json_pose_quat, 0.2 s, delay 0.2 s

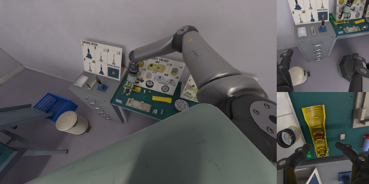R 600 -170 79, 6 11 -99, -70 71 4, 54, tips 0 -37 145, 23 103 129, 0 35 146, -23 103 129. L 482 484 400, 42 -70 -58, -86 -51 0, 126, tips 0 76 145, 23 -102 129, 0 -74 147, -23 -102 129. Base. Head -23 57. Camera 119 -25 748, 49 -21 -84, -39 -92 0
{"right": {"position": [0.600, -0.170, 0.079], "rotation": [0.047, -0.377, 0.924, 0.040], "gripper": 0.054, "thumb": [0.000, -0.037, 0.145], "index": [0.023, 0.103, 0.129], "middle": [0.000, 0.035, 0.146], "ring": [-0.023, 0.103, 0.129]}, "left": {"position": [0.482, 0.484, 0.400], "rotation": [0.229, 0.772, -0.437, 0.400], "gripper": 0.126, "thumb": [0.000, 0.076, 0.145], "index": [0.023, -0.102, 0.129], "middle": [0.000, -0.074, 0.147], "ring": [-0.023, -0.102, 0.129]}, "base": [0.000, 0.000, 0.000], "head": [-0.406, 1.002]}

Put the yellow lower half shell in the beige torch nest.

{"right": {"position": [0.610, -0.168, 0.069], "rotation": [0.081, -0.407, 0.908, 0.058], "gripper": 0.053}, "left": {"position": [0.482, 0.483, 0.400], "index": [0.023, -0.102, 0.130], "ring": [-0.023, -0.102, 0.130]}}
